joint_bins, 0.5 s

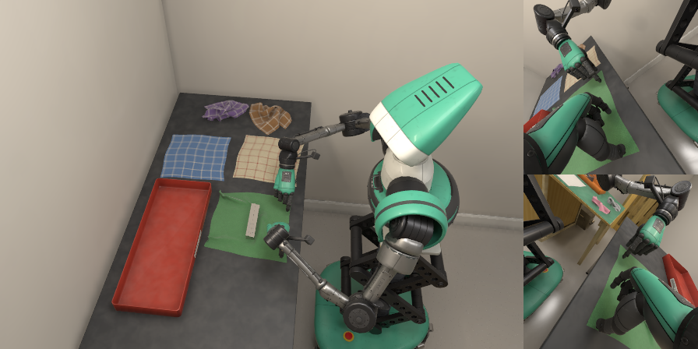R joints 35 45 -40 114 80 -76 -44, 392 -92 881, 0 1 -100, 0 100 1, 43, tips 15 7 125, 15 86 125, 6 43 74, -10 41 66, -22 39 60. L joints 24 34 -23 113 72 -90 -49, 395 113 883, 0 0 -100, -1 100 0, 43, tips 15 -7 124, 15 -86 126, 7 -44 75, -10 -40 66, -21 -39 60. Torso joints 276. Base. Camera 352 1015 2229, 9 -67 -74, -99 -12 0

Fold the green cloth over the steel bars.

126 125 125 122 124 131 124 114 128 128 128 128 128 128 128 128 128 128 128 128 128 128 128 125 128 126 124 125 133 123 115 128 128 128 128 128 128 128 128 128 128 128 128 128 128 128 128 128 128 128
